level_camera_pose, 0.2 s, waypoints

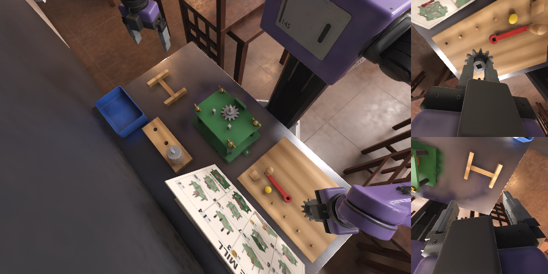R -200 470 502, 0 100 0, -94 0 34, 94. L 264 596 3, 0 100 1, -8 -1 100, 25. Base. Camera 736, -6 93 35, 100 6 0
R450618376500600500406500534094 L566649251500600501492499600025 B500500500

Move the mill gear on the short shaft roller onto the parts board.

L567665250500600500492500600000
